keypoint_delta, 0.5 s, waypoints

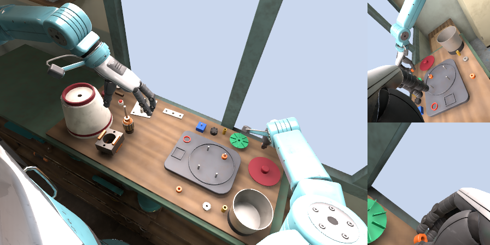R 322 595 425, 3 100 4, 54 -5 84, 9, tips 16 33 125, 24 58 125, 6 56 125. L -120 421 400, 0 100 -1, -99 0 15, 96, tips 15 12 123, 21 -106 124, 4 -106 125. Base. Camera 657, 5 76 64, 100 -7 0

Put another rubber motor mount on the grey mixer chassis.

R324472428510500505476501497t501518494i499493498m500492496 L500500500 B500500500
